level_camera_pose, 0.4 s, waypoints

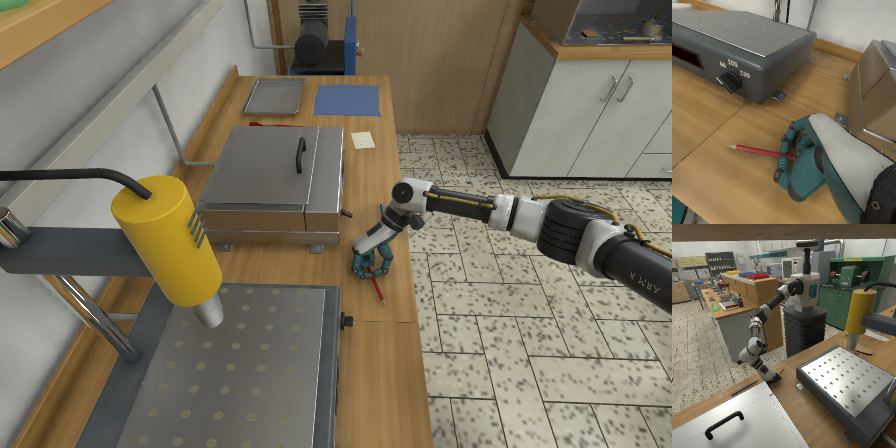R 68 721 513, 5 91 -42, -100 1 -8, 0, tips 18 36 106, 22 53 108, 7 44 63, -10 41 57, -22 41 51. Camera 718, -2 72 69, 100 2 0
R517680378505591458400501492000t500500500i500500500m500500500r500500500l500500500

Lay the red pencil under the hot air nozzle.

R514672377517592464402512486000t501503499i498497498m500501500r499501499
